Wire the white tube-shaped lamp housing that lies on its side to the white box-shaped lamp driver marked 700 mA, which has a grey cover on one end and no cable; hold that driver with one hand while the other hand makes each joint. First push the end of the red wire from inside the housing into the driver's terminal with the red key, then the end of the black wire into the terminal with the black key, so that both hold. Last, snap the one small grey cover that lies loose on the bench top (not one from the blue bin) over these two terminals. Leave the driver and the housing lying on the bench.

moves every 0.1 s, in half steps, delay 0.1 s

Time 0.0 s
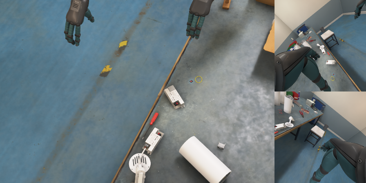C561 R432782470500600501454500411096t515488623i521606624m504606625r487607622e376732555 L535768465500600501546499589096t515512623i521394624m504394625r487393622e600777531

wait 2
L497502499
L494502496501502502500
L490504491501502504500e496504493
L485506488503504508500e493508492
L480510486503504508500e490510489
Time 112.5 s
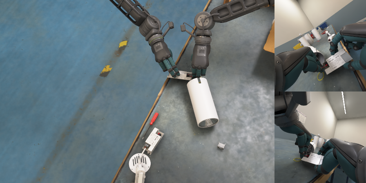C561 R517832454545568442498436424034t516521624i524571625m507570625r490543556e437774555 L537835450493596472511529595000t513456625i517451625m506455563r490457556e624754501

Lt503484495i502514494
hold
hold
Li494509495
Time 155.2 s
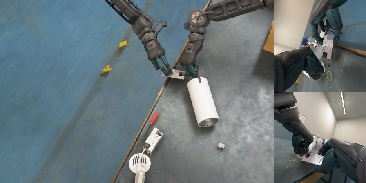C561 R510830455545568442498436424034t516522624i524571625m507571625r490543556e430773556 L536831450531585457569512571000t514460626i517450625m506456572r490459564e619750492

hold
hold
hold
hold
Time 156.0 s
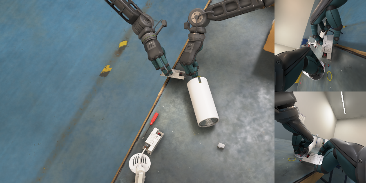C561 R510830455545568442498436424034t516522624i524571625m507571625r490543556e430773556 L536831451531585457569512571000t514459626i517450625m506456572r490459564e619750493

hold
hold
L501500497
Rt502527492i498486497
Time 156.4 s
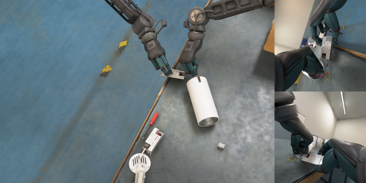C561 R510830455545568442498436424034t516522624i524571625m507571625r490543556e430773556 L536831452531585457569511571000t513460626i517450625m506456572r490459564e619750493

Lt502497499i500499501m500500501r500500501
hold
Lm500500502r500501502
Lt501496499
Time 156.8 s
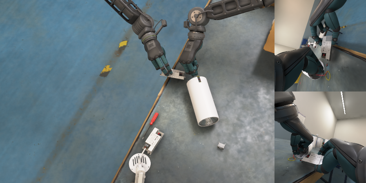C561 R510831455545568442498436424034t516522624i523572626m507571625r490543556e430773556 L536831452531585457569511571000t514461626i517450625m506456573r490459564e619750493

Li500501500
Lt501496499
Rt501526492i499486496 Lt501495499
Rm499488495
Lm500500499
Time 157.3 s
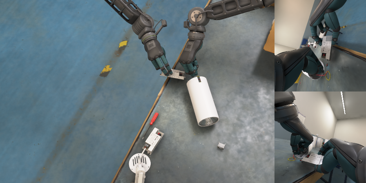C561 R510830455545568442498436424034t515522624i523571626m507571625r490543556e430773556 L536831452531585457569511571000t514460625i517448626m506456574r490460566e619750493

Rt502527492 Lr500500499
Rt503529491i499485496m500487495
Rt504531490i499484496m500486495
hold
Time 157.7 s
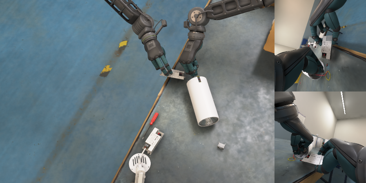C561 R510830455545568442498436424034t514522624i524571625m507571625r490543556e430773556 L536831452531585457569511571000t514459625i517448626m506456573r490460565e619750493

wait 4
Rt504530490i498485496
hold
hold
hold
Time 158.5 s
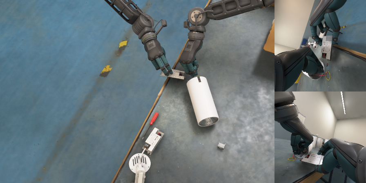C561 R510830455545568442498436424034t515522624i524571625m507571625r490543556e430773556 L536831452531585457569511571000t514459625i517448626m506456573r490460565e619750493

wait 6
Lt501497498
hold
hold
hold
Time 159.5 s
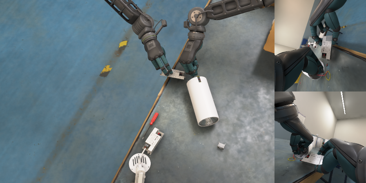C561 R510830455545568442498436424034t515522624i524571625m507571625r490543556e430773556 L536831452531585457569511571000t514459625i517448626m506456573r490460565e619750493

L502500499501494502500
L504502499499484504500t501499500i499500500e491506497
L504504499501476508500t501504500i499495500m500500501r500500501
L504506499501472508500t501505500i499493500
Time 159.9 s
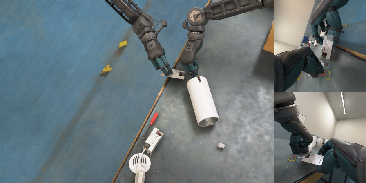C561 R510830455545568442498436424034t515522624i524571625m507571625r490543556e430773556 L537832452532586460562513577000t514460625i516447626m506456573r490460565e618751492

L504506499501470510500t501505500i499494500
L504506499499468511500i499494500
L506504498499468511500i499495499
L506504498501470508500
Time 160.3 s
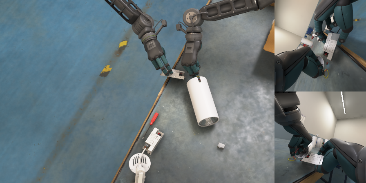C561 R510831455545568442498436424034t515522624i524571625m507571625r490543556e430773556 L537833452534588467543517589000t515465625i516444627m506456574r490460566e615755493

L506504498501470508500i500497499
L506504498501470508500
Rt505530490 L504504499501476508500e487510498
L502504499500482506500
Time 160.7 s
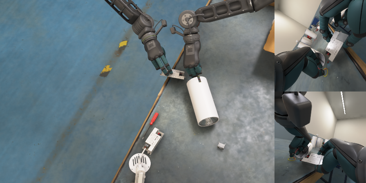C561 R510831456545568442498436424034t515522624i524571625m507571625r490543556e430773556 L538834452534590474523518596001t515465625i516442626m506456574r490460566e612759494

hold
L502500499
hold
hold
hold
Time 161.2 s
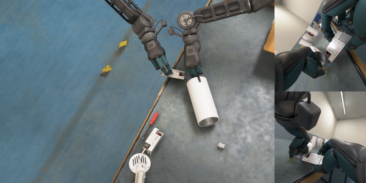C561 R510830455545568442498436424034t517522624i524571625m507571625r490543556e430773556 L539834451534591475519519596001t515465625i516442626m506456574r490460566e611759494

L501504497500508494500
L505510496501516489500
L506514494502520487500
L507514496501516489500
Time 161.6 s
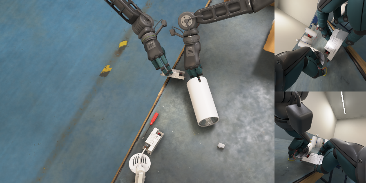C561 R510830455545568442498436424034t517522624i524571625m507571625r490543556e430773556 L540836451537589473528517594001t515465625i516442626m506456574r490460566e612758494

L505510496501510496500
Rt502531490i498484496
hold
hold
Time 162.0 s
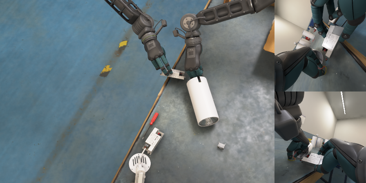C561 R510831455545568442498436424034t516522624i524571625m507571625r490543556e430773556 L541837450538588471533516593001t515465625i516442626m506456574r490460566e613758494

hold
Rt503530491m499487496
L499500498
L501502497
L501502497
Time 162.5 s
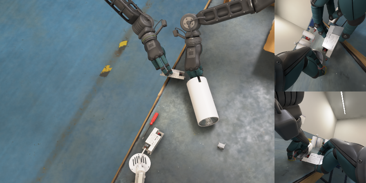C561 R510830455545568442498436424034t516522624i524571625m507571625r490543556e430773556 L540837450538588471533516593001t515465625i516442626m506456574r490460566e613758494

L503502497
Rt503528491i498485496
L500500500
hold
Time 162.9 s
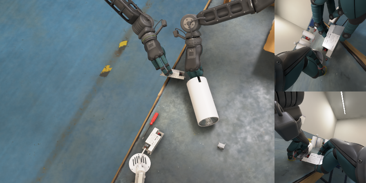C561 R510830455545568442498436424034t516522624i524571625m507571625r490543556e430773556 L541837450538588471533516593001t515465625i516442626m506456574r490460566e613758494

hold
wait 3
L500502500t500497500i500503500
Rt503530491 Lt500494500i500505500
L502502499i501506500
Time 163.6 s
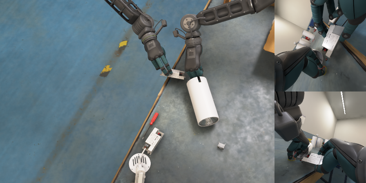C561 R510830455545568442498436424034t516522624i523571625m507571625r490543556e430773556 L541837450538588471533516593000t514463625i516444626m506456574r490460566e612758494

L502502499t501494500i501506500
L501502497t501494500i501506499
Lt501493499i501507498
Lt501493499i500502499
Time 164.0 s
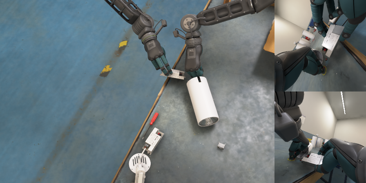C561 R510831455545568442498436424034t516522624i523571625m507571625r490543556e430773556 L541837450538588472533516593000t514459625i517448626m506456574r490460566e613758494

Lt501495498i500505499
L500502500t501493497i501508497m500500497r500499498
Lr500500497
Lm500500497
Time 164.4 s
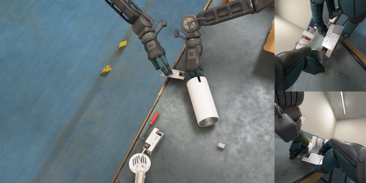C561 R510831455545568442498436424034t516522624i523571625m507571625r490543556e430773556 L541837450538588471533516593000t514458625i517449625m506456573r490460565e613758494

L498498501t501494498i501506498m500500497r500500497
Rt502529491 L497494503t502495498m500500497
L497490503499500503500m500500497r500499498
R504500501 L499490503495498510500i501506498
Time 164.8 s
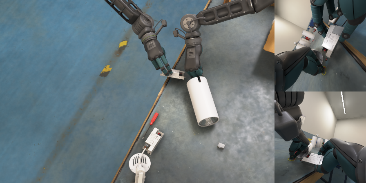C561 R510831456545568442498436424034t515522624i523571625m507571625r490543556e430773556 L540836450537588471533516593000t514459625i517449625m506456569r490459561e613758494

R508500499 L503492501491496518500
R513500500 L505494503490496527500
R511500501 L505494503487496532500
R511500501 L504494501486494532500
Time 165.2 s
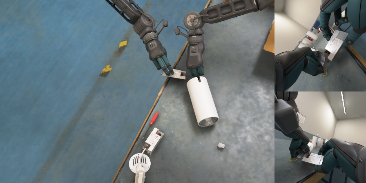C561 R512830455545568442498436424034t515522624i523571625m507571625r490543556e431773556 L540835450523591466527527592000t514459624i517449625m506456568r490459561e617756496

R511500501 L504494501487494532500
R511502501 L504494501493494534500
R513502500 L506494500495494535500
R515500501 L506494498497494535500
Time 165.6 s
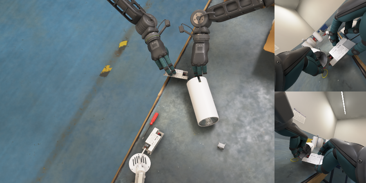C561 R514831455545568442498436424034t515522624i523571625m507571625r490543556e433774555 L540834450503592462514538592000t514459624i517449625m506456568r490459561e622755499

R513500502 L504494499497496535500
R511500501 L504494501498496537500
R511500501 L504494501498496532500e517486507
R508500499 L504496499498496526500
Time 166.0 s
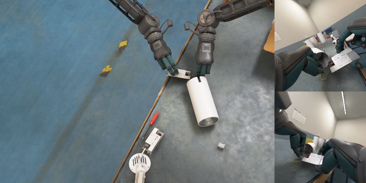C561 R517831456545568442498436424034t515522624i523571625m507571625r490543556e435774555 L541833451483590460502540591000t514459624i517449625m506456568r490459561e626752502

R504500501 L501498497499498517500
R502500499
hold
hold
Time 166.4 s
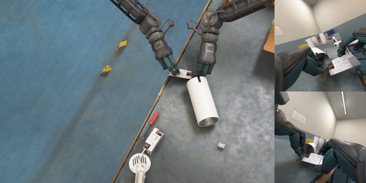C561 R518831456545568442498436424034t515522624i523571625m507571625r490543556e436774555 L541832450476589460498540591000t514459624i517449625m506456568r490459561e627752502

hold
L496500501499494496500
L492500503499488490500t501493498
L489502506499482485500
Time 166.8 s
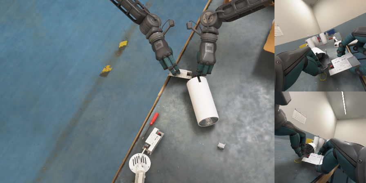C561 R518831456545568442498436424034t515522624i523571625m507571625r490543556e436774555 L540832450479589459496541591000t514459624i517449625m506456568r490459561e627752502

L487502506501478483500r500500499
L489504506501480485500i501506498
L493502504500486487500
hold
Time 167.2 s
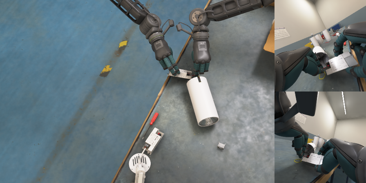C561 R518831456545568442498436424034t515522624i523571625m507571625r490543556e436774555 L538833451495590457489542590000t514459624i517449625m506456568r490459560e619760502

L500500500t502493498m500500499
Lr500499499
hold
Lt501492498i501507498
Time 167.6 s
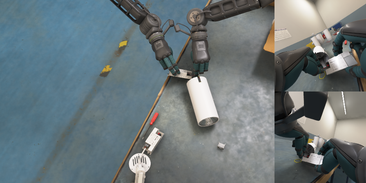C561 R518831456545568442498436424034t515522624i523571625m507571625r490543556e436774555 L538833451496590457488542590000t514459625i517449625m506456567r490458559e619760502

L500500500501502502500t501491497i501508497m500500499
L501500497500506506500t502491497r500500499
L499500498501506508500m500499498
L499498498
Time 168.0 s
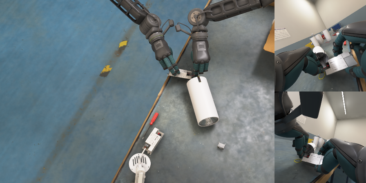C561 R518831456545568442498436424034t515522624i523571625m507571625r490543556e436774555 L538833451493590457489542590000t514459625i517449625m506456566r490458559e620760502

L496498499
L494500500r500499499
L494500500
L494498500t501494498i501506498
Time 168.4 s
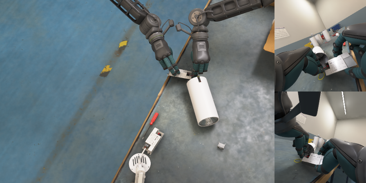C561 R517831456545568442498436424034t515522624i523571625m507571625r490543556e436774555 L537833451491590458489541590000t514458624i517449625m506455565r490457557e620759502

L494498500i501505499m500501501r500501501
Lm500501502r500501502
L494500502t502495499
Rt505529491 L494500502i501505498m500500502r500501502
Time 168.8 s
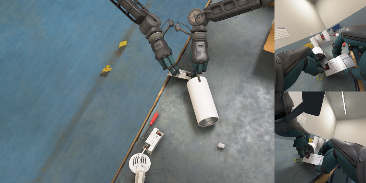C561 R517831456545568442498436424034t514522624i523571625m507571625r490543556e435774555 L537833451492590458489542590000t514458624i517450625m506456566r490458559e619760502

L494500502t502493498i501506498r500500501
Lt502492498i501507497
Lt502491498i501508497m500500499r500499499
Lt502490498m500500498r500499498
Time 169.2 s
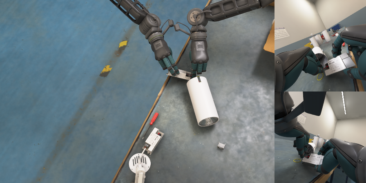C561 R517831456544568442498436424034t515522624i523571625m506571625r490543556e435774555 L536833451492590458489542590000t513458625i517451625m506456567r490458560e619760502

hold
Li501507497m500500498
hold
Lr500500499
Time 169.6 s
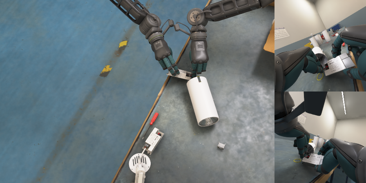C561 R517831456544568442498436424034t515522624i523571625m506571625r490543556e435774555 L536833451492590458489542590000t512458625i517453624m506456565r490457558e619760502

Lt503487496i501508497
L496500499501502502500
L493500498499504504500
L495500497500506506500t505488497
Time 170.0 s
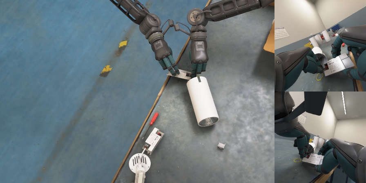C561 R517831456544568442498436424034t515522624i523571625m506571625r490543556e435774555 L536833451490590458490541590000t510457625i517453624m506456565r490457557e619760502

L496500499500506506500
L494500500502506506500
L496500499501504504500
L493500498499504504500i501507497
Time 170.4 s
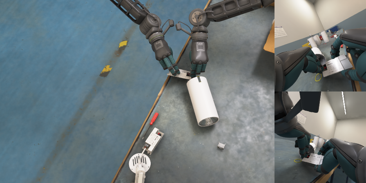C561 R518831456545568442498436424034t515522624i523571625m507571625r490543556e436774555 L535833451486590459491540591000t508457625i517454624m506456565r490457557e620759502

L494498500t506496499i499496501
L492498501t506499499m500501504r500501504
L492498501501502502500m500501506r500502506
Lm500500507r500502506
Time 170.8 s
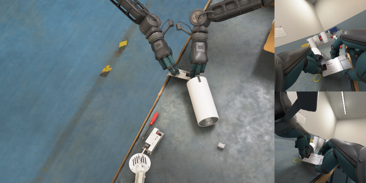C561 R517831455544568441498435424034t515522624i523571625m506571625r490543556e435774555 L534833451484590459492541591000t509459624i517452624m506457568r490459560e620759502

Lt506498500m500500505r500501505
Rt504530490i499484496 Lm500500503
Lm500500502
Lr500500501
hold
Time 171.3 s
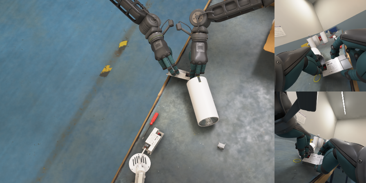C561 R517831455544568441498435424034t515522624i523571625m506571625r490543556e435774555 L534833451484590459492540591000t509459625i517452624m506457574r490460565e621759502

L496496499m500500501
L494494500
L494492500e497496492
hold
hold
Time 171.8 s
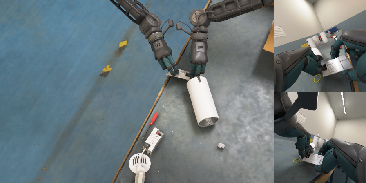C561 R517831455544568441497435424034t516522624i523572625m506571625r490543556e435774555 L534832451484590459492541591000t509459625i517452624m506457574r490460566e620758501

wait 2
L496498501
L500498500
hold
Rt502530490 L502500499
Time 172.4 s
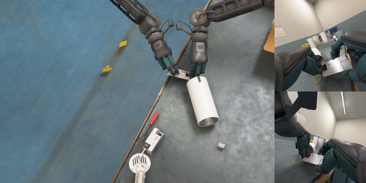C561 R517831455544568441497435424034t516522624i523572625m506571625r490543556e435774555 L534832451484590459492540591000t509459625i517452624m506457574r490460566e621758501

L502500499
L504500501
hold
hold
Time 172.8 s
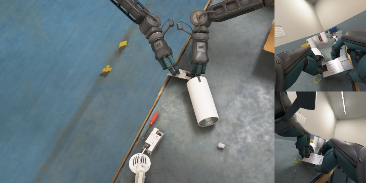C561 R518831456545568441498435424034t515522624i524571625m507571625r490543556e436774555 L535832451483590459492540591000t509460625i517453624m506457574r490460566e621757501

R500500500
hold
hold
Rt502529491i499485496
hold
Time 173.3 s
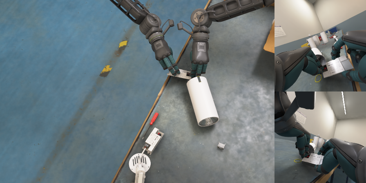C561 R518831456545568442498436424034t515522624i524571625m507571625r490543556e435774555 L535832451483590459492540591000t509460625i517453624m506457574r490460566e621757501

Li500496501
Lt506498499
hold
Rt503528491m499488496 Lt505498499
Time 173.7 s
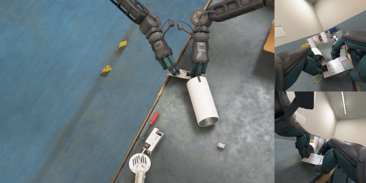C561 R517831456545568442498436424034t515522624i524571625m507571625r490543556e435774555 L535832451483590459492540591000t509460624i518453624m506457574r490460566e621757501

Lt505498500i500495501
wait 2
Lt504498500
hold
Lt504499500
Li500495501
Li500494501
hold
Rt504528491i498485496
hold
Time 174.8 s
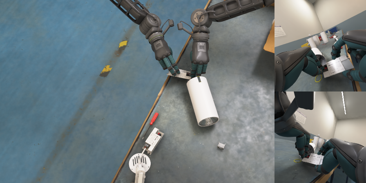C561 R517831456545568442498436424034t515522624i524571625m506571625r490543556e435774555 L535832451483590459492540591000t510460624i518452625m506457574r490460566e621757501

hold
hold
Rt504530491m500487496
hold
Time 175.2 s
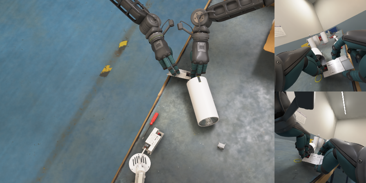C561 R517831456545568442498436424034t515522624i524571625m506571625r490543556e435774555 L535832451483590459492540591000t510460624i518452625m506457574r490460566e621757501

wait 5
Rt503529491m499488496
hold
hold
hold
hold
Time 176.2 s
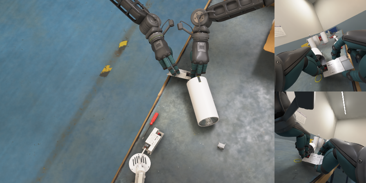C561 R517831456545568442498436424034t516522624i523571625m506571625r490543556e435774555 L535832451483590459492540591000t510460624i518451625m506457574r490460566e621757501

hold
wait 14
Rt502530491 L502500499
L504500499
L506500498
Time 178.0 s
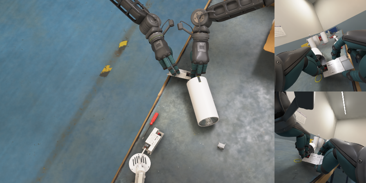C561 R518831456545568442498436424034t515522624i524571625m506571625r490543556e436774555 L535832451483590459492540591000t510460625i518451625m506457574r490460566e622757501

L506502498
hold
Lt501498500i499497501
hold
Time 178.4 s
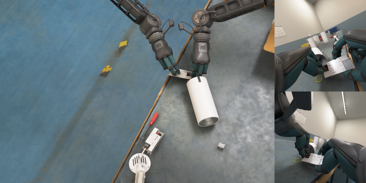C561 R518831456545568442498436424034t515522624i524571625m506571625r490543556e436774555 L536832450483590459492540591000t513460625i518451625m506457574r490460566e622757501

Lt502496499i499499500
Rt503529491 Lt503491497i501507497m500500498r500500498
Lt503491497i501508497m500500497r500500497
Lt503491497m500500497
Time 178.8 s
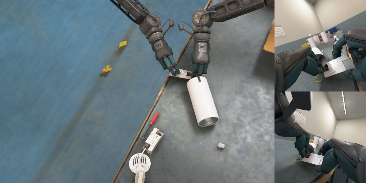C561 R518831456545568442498436424034t515522624i524571625m506571625r490543556e436774555 L536833450483590459492540591000t513458624i518449625m506457573r490460564e622757501

Lt503493498i501506498
L500498500t502500499i500500499m500500501r500500501
R500502500 L501496502t502507500i500493500m500500502r500500503
L501496502t501509500i498491500m500500503
